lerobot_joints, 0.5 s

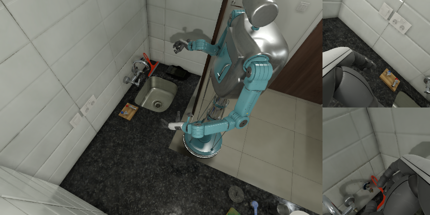R joints 0 13 -26 134 -40 -92 120, 420 -241 481, 82 15 -55, 13 -99 -7, 18, tips 17 24 106, 17 70 108, 6 44 74. L joints -1 18 23 98 67 -68 33, 440 304 398, 23 -89 -39, -88 -37 31, 96, tips 15 12 123, 21 -106 124, 4 -106 125. Torso joints 684. Base. Camera 484 869 1368, 1 -55 -84, -100 -2 0
{"right_j1.pos": -0.2, "right_j2.pos": 13.5, "right_j3.pos": -26.5, "right_j4.pos": 134.0, "right_j5.pos": -40.1, "right_j6.pos": -92.5, "right_j7.pos": 120.2, "right_grip.pos": 19, "right_thumb_x.pos": 17.1, "right_thumb_y.pos": 23.7, "right_thumb_z.pos": 105.9, "right_index_x.pos": 17.0, "right_index_y.pos": 70.1, "right_index_z.pos": 107.6, "right_middle_x.pos": 6.2, "right_middle_y.pos": 43.7, "right_middle_z.pos": 74.2, "left_j1.pos": -1.0, "left_j2.pos": 18.4, "left_j3.pos": 23.1, "left_j4.pos": 97.9, "left_j5.pos": 67.0, "left_j6.pos": -67.9, "left_j7.pos": 32.8, "left_grip.pos": 100, "left_thumb_x.pos": 15.1, "left_thumb_y.pos": 11.9, "left_thumb_z.pos": 123.1, "left_index_x.pos": 21.2, "left_index_y.pos": -105.6, "left_index_z.pos": 124.3, "left_middle_x.pos": 4.1, "left_middle_y.pos": -106.1, "left_middle_z.pos": 125.3, "t1.pos": 684.5, "forward.pos": 0.0, "left.pos": 0.0, "turn_left.pos": 0.0}

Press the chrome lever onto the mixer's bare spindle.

{"right_j1.pos": 0.0, "right_j2.pos": 13.2, "right_j3.pos": -26.7, "right_j4.pos": 133.9, "right_j5.pos": -40.4, "right_j6.pos": -92.6, "right_j7.pos": 120.2, "right_grip.pos": 19, "right_thumb_x.pos": 17.4, "right_thumb_y.pos": 23.5, "right_thumb_z.pos": 106.4, "right_index_x.pos": 17.1, "right_index_y.pos": 70.5, "right_index_z.pos": 107.4, "right_middle_x.pos": 6.2, "right_middle_y.pos": 43.8, "right_middle_z.pos": 74.2, "left_j1.pos": -0.9, "left_j2.pos": 18.5, "left_j3.pos": 23.2, "left_j4.pos": 97.6, "left_j5.pos": 67.3, "left_j6.pos": -68.0, "left_j7.pos": 32.5, "left_grip.pos": 100, "left_thumb_x.pos": 15.1, "left_thumb_y.pos": 11.9, "left_thumb_z.pos": 123.1, "left_index_x.pos": 21.2, "left_index_y.pos": -105.6, "left_index_z.pos": 124.3, "left_middle_x.pos": 4.1, "left_middle_y.pos": -106.1, "left_middle_z.pos": 125.3, "t1.pos": 684.4, "forward.pos": 83.4, "left.pos": 88.0, "turn_left.pos": 12.0}
